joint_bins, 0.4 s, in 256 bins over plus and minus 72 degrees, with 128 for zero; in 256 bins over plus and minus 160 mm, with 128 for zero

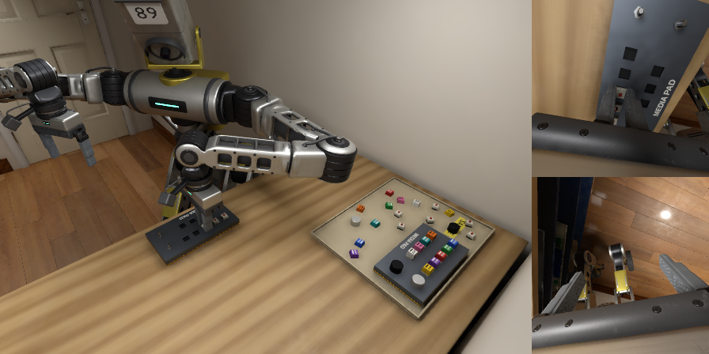R joints 102 52 -75 129 -68 104 -99, 306 -175 138, 0 0 -100, 0 -100 0, 110. L joints 84 59 -79 132 -88 96 42, 322 201 35, 0 0 -100, -51 -86 0, 14. Torso joints 271. Base. Camera 775 509 563, -76 -26 -59, -32 95 0

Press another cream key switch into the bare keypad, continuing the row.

128 128 128 128 128 128 128 255 125 128 126 128 125 126 127 18 128 128 128 128
